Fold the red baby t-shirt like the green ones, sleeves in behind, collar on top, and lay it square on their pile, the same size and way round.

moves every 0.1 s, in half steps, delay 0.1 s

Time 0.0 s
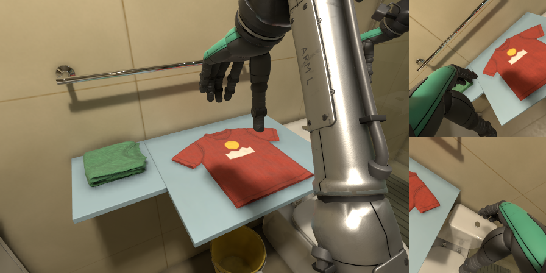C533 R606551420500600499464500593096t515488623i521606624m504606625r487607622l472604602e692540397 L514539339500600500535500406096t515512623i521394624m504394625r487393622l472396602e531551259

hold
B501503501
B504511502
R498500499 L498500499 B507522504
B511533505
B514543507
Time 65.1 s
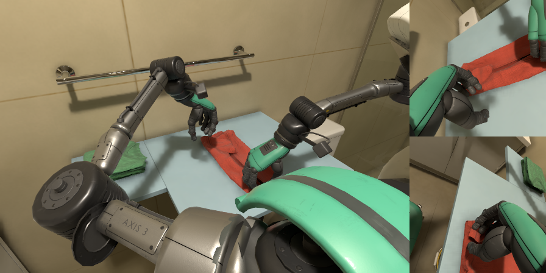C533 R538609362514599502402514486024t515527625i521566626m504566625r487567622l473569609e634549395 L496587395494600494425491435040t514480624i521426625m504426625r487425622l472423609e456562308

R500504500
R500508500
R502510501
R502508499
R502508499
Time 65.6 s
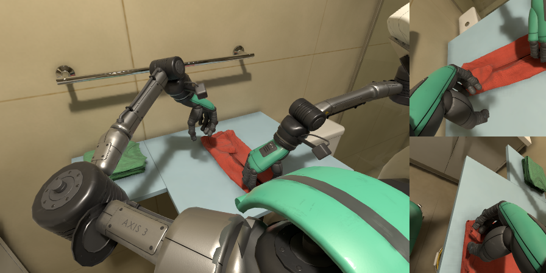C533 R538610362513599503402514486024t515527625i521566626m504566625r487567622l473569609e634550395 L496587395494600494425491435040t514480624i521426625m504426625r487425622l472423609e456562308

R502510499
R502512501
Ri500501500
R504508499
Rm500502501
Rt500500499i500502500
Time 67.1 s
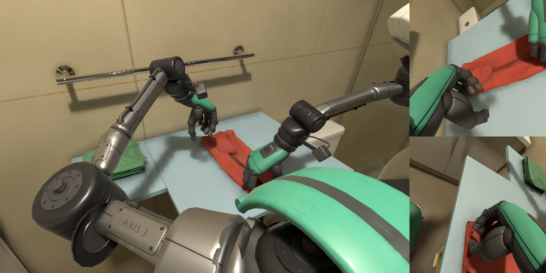C533 R538611362513599503402513486012t516535622i521561624m504563624r487561622l473563609e635551394 L496587394494600494425491435040t514480624i521426625m504426625r487425622l472423609e456562308

Rt500498501i500501501
Rt499496501i500502501m500501501
Rt500496501r500499500
Ri500502501l500499500
Rt500498501
Rt500498501m500501502
R502504501i500503502 Li500501500r500501500l500501500
R504498501499502498500i500503501r500499500 L501498498500498500500
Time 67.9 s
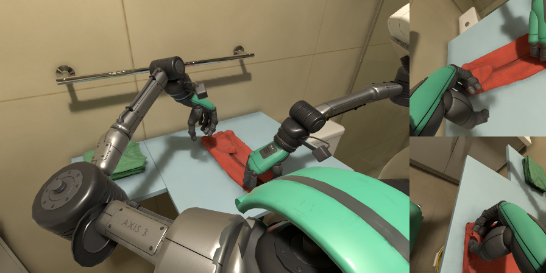C533 R538611362513599503402513486016t515531624i521561624m504562624r487559622l472561609e635550394 L496587394494600494425491435040t514480624i521426625m504426625r487425622l472423609e456562308

R502490501i500502501l500499500 L500498494501494498500t501498500r500502500l500502500
R501478502498504499500r500498500 L497498489502492499500t501490499i500504500m500502500
R499468502500504500500r500499500 L496498484502490499500t500497500i500503500m500503500r500503500l500503500
R499462502500506500500t500498500i500503500m500503500r500508500l500508500 L499498483502488499500t501490498i500505499
R499460502500506500500t500497500m500504500r500509500 L500498484503486497500t500502500i500501500
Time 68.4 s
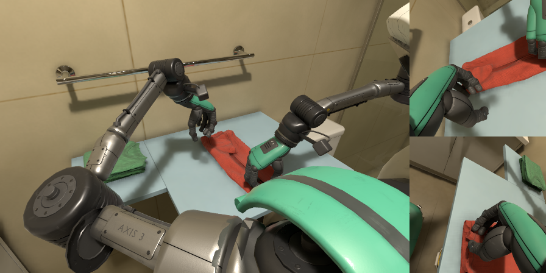C533 R538606363514599502402514489018t515530624i521563625m504563626r487558622l472560609e635548394 L496587392495600495429493430031t515475624i521429625m504428625r487428622l472426609e454563304

R501462504500508500500m500503500r500508500l500508500 L502498484503484497500t500498500i500501500e489494474
R504466507500510500500l500503500 L505498483502484499500t500493499i500504500m500502500
R507472512499512502500 L512500480501482498500t500501500i500500501m500500501
R514474523499516502500 L520502479501478498500t500504501i500499500m500501500
R525472536499520502500 L527502478502476499500
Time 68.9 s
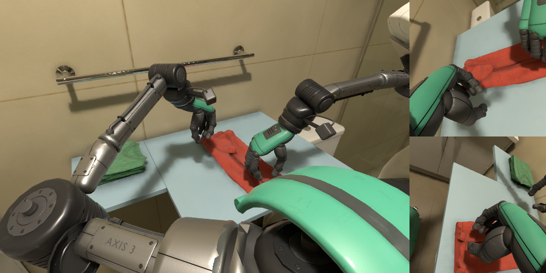C533 R539598365513599500401513498024t515527624i521566625m504566626r487567622l472569610e638545393 L497587388498600496440496420025t515471623i521432625m504430625r487429622l472427609e451562297

R535472545501526502500 L532502476502474499500i500499500
R542474551501530502500 L539502473502470499500
R546474557501532504500 L543504473502468499500t500501500
R549474562501532504500 L545504473502468499500
R551476562501532502500 L547506474502468499500
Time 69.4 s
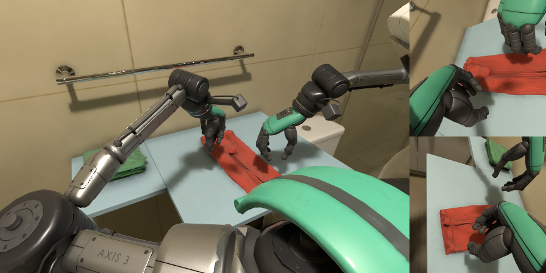C533 R550590379509600497404509525024t515527624i521566625m504566626r487567622l472569610e654544387 L508588380499600498465498406031t515476624i521430625m504430625r487429622l472427609e450562294

R552480560501532502500 L549506474502466501500
R549482555501530502500e548496468 L548506476502466499500
R546484550503526503500 L546504478502468499500l501501500
R544486543504522501500 L546508478501470498500
R541488539502520501500 L545510479500470500500
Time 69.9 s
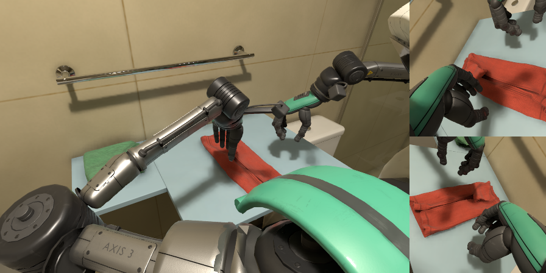C533 R562586393506600497413506549024t515527624i521566625m504566626r487567622l472569610e666544379 L520590374500600500493500400031t515476624i521430625m504430625r487429622l473427609e452563299

R540490536502520501500 L547512480502470501500e519500549
R540490536501520502500 L551514481502470501500
R542490537501518502500 L553516482502470499500
R544490537502518501500 L552518484502470499500
R544492535502518501500 L549522482502472501500
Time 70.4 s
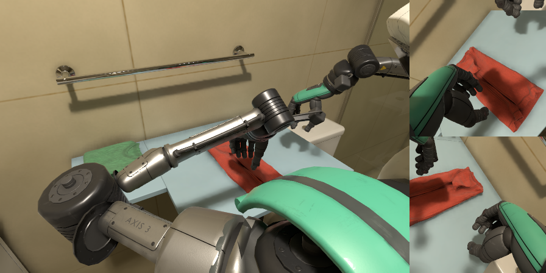C533 R572583402503600497421504562024t515527624i521566625m504566626r487567622l472569610e673546372 L531593370500600502518502402031t515476624i521430625m504430625r487429622l473428610e460565314

R542492535502518501500 L546522486502474501500e546504559
R541492532502518501500 L541522487502476501500e540490551
R537492531502516501500 L532522490500480500500e532480540
R536492529501514502500 L524524490500486500500e525476530
R532494526502512501500 L519528493500488500500e518476524
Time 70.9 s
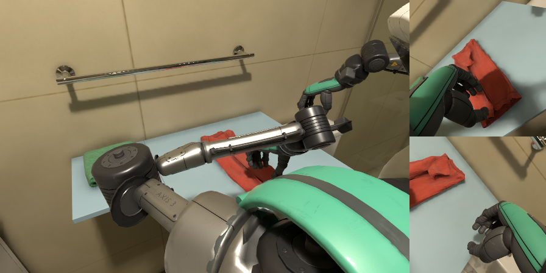C533 R582581411502600498432503573024t515527624i521566625m504566626r487567622l472569610e678548366 L542599367499600503538504408031t515476624i521430625m504430625r487429622l473428610e469562325

R528496520502512501500 L514528494500490500500e515478519
R522496517502510501500 L512530495500492500500e514476516
R517498513502506501500 L510528494e511480513
R512496510502504501500 L507520496500496500500e507484510
R507498506 L503512497e505490505
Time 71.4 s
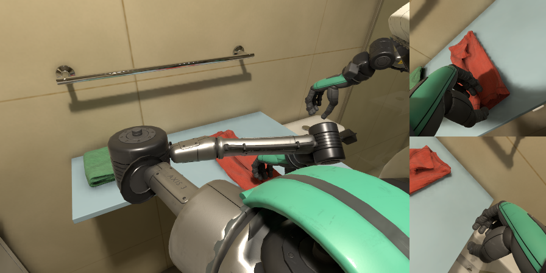C533 R588581415501600500438501578024t515527624i521566625m504566626r487567622l472569610e680548364 L545607365498600504544504410031t515476624i521430625m504430625r487429622l473428610e473557329

R501498502500502500500 Le501494502
hold
hold
hold
L499502502e500492500
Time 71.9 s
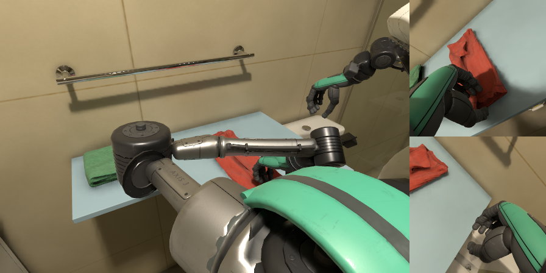C533 R589580416501600500439501579024t515527624i521566625m504566626r487567622l472569610e680548364 L545608365498600504545504411031t515476624i521430625m504430625r487429622l473428610e473556330

R501500498 L499504504498500499500e500486500
L497504503e498482499
L496506505e498484499
L496506505e498490499
L497504503
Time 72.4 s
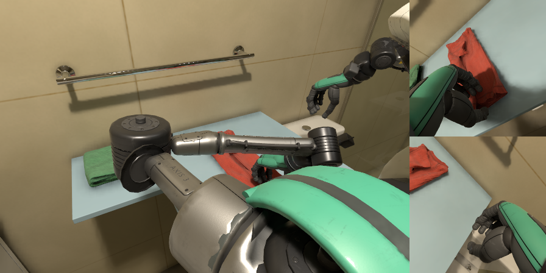C533 R589580416501600500439501579024t515527624i521566625m504566626r487567622l472569610e680548363 L544609366499600503545503411031t515476624i521430625m504430625r487429622l473428610e473553330

hold
R500498500
hold
L500500500
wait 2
L500502500
L500504500
L500506500
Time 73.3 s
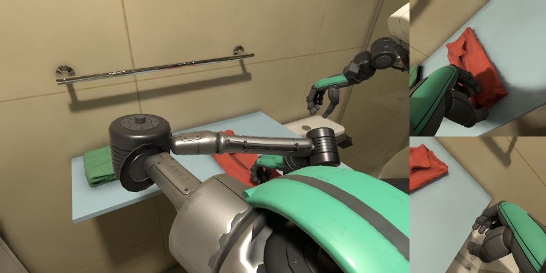C533 R589580416501600500439501579024t515527624i521566625m504566626r487567622l472569610e680548363 L544610366499600503545503411031t515476624i521430625m504430625r487429622l473428610e472553330

L500508500
L500508500
L501506498
L501506498
L500508500
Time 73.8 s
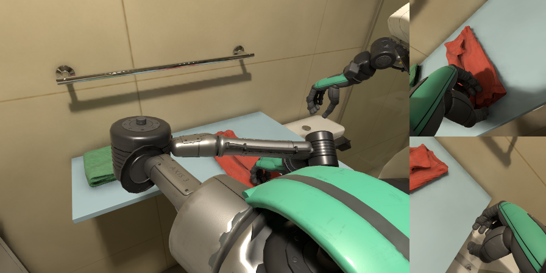C533 R589580416501600500439501579024t515527624i521566625m504566626r487567622l472569610e680548363 L544612366499600503545503411031t515476624i521430625m504430625r487429622l473428609e473554330

L500508500
Lm500500501
hold
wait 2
Lt500497500i500501500m500501500r500505500l500505500
Lt501489498i500505499m500503499r500507500l500506500
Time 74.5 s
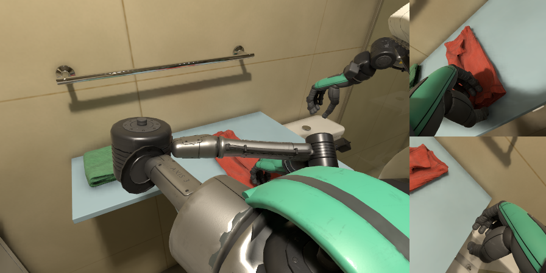C533 R589580416501600500439501579024t515527624i521566625m504566626r487567622l472569610e680548363 L544612366498600504546504411030t515476624i521431625m504431625r487430622l473429610e473554330

Lt501482496i500509498m500505499
Lt501483495i500510498m500505499l500503500
L501506498t501484495i500510498m500505499r500503500l500503500
L501506498t501493498r500503500l500503500
L501506498t500500501i500503500r500504500l500504500
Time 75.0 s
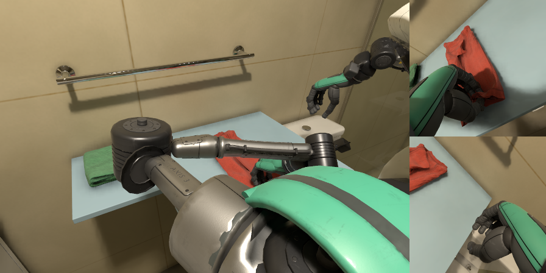C533 R589580416501600500439501579024t515527624i521566625m504566626r487567622l472569610e680548363 L544612367499600503545504411003t516457620i521440624m504438623r487438622l473436610e473554330

Lt499504502i500501500m500501501
Lr500503500l500503500
Lt499504502i500500501
Lt500499500i500502500m500501500r500502499l500502500
L501508498t500496499i500503500m500502500r500502499
Lt501489495i500507498m500504499r500502500l500502500
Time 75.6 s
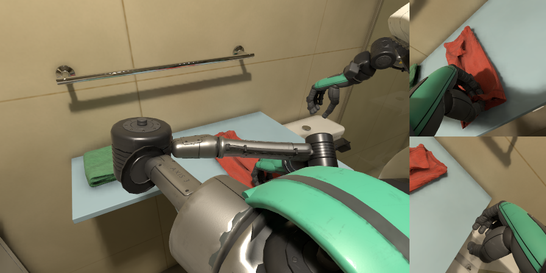C533 R589580416501600500439501579024t515527624i521566625m504566626r487567622l472569610e680548363 L544612367499600504545504411005t516460622i521442624m504440624r487442621l472440610e473554330

L501506498t501488495i500507498m500504499r500502500
Lt503480491i499512496m501506499
Lt503478489i499514495m501507498
Lt504471483i499519492m501509497r500501500l500501500
Lt505469482i499520491m500509496r500502500l500502500
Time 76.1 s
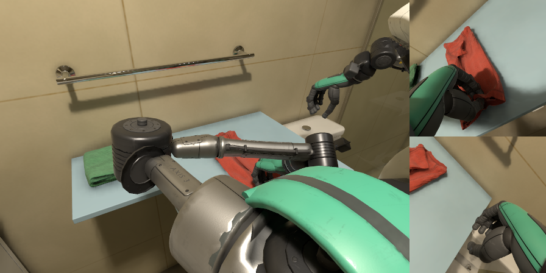C533 R589580416501600500439501579024t515527624i521566625m504566626r487567622l472569610e680548363 L544612367499600504545504411000t516457621i521442624m505444623r487444622l472442610e473554330

Lt505468481i499521491m500509496
Lt505468480i498522490m500509496r500502500l500502500
Lt505468480i499523490r500502500l500502500
Lt505467480i498524490m501509496r500502500
Lr500502500
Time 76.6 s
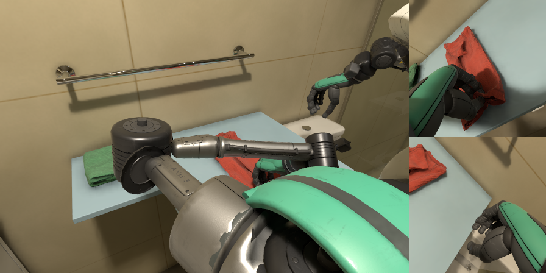C533 R589580416501600500439501579024t515527624i521566625m504566626r487567622l472569610e680548363 L544612367499600504545504411000t518456621i523442625m505447623r487447622l472445610e473554330

Lm501508497l500501500
Lt504466479i496525489r500502500l500502500
L501506498
Lm500508496r500502500
Lt504465478i497526488l500501500
Lm500509496
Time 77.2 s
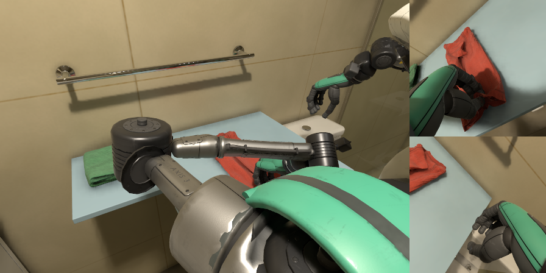C533 R589580416501600500439501579024t515527624i521566625m504566626r487567622l472569610e680548363 L544612367499600504545504411000t517456622i521442625m505448623r487449622l472447610e473554330

hold
Lt505464477r500501500
Li498527488l501501500
hold
L500500500500500500500
L500500500r500501500
L500496500i497527487m500509495
L498488499499500502500l500501500
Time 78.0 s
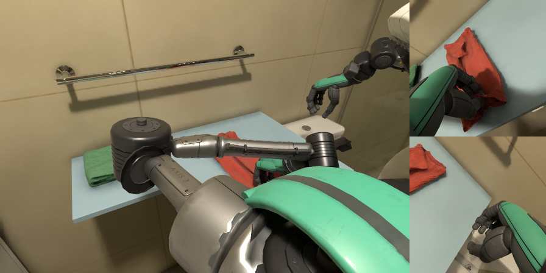C533 R589580416501600500439501579024t515527624i521566625m504566626r487567622l472569610e680548363 L544611367499600504545504411000t517456622i522443626m504449624r487450622l473449610e473554330

L498478499501500502500t504463477
L498472501503500503500r500501500
L498468501503500503500
L497468503503500503500m503507497
L499470504e500478500
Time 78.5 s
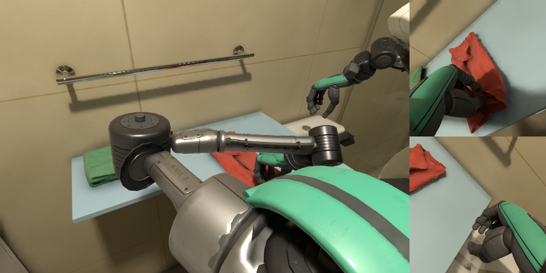C533 R589580416501600500439501579024t515527624i521566625m504566626r487567622l472569610e680548363 L544604367496600506545507411000t517455622i522442626m503451623r487452622l473449610e473551330

L498474501504500501500m502507496e501470498
L498478501t504463476m500508495e502468499
L498484499501500502500e502472501
L500492500e504480501
hold
